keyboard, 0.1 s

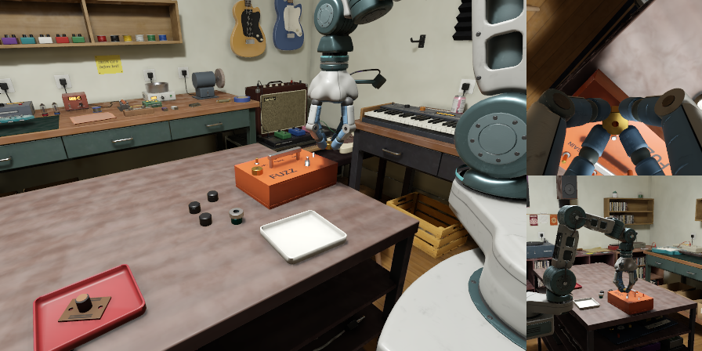R 151 217 683, 0 100 -1, -83 -1 -56, 20, tips 0 -18 157, 20 0 157, 0 21 157, -20 0 157. Base. Camera 1222, -1 41 91, 100 3 0

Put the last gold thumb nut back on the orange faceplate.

> a5 w14 q10 x15
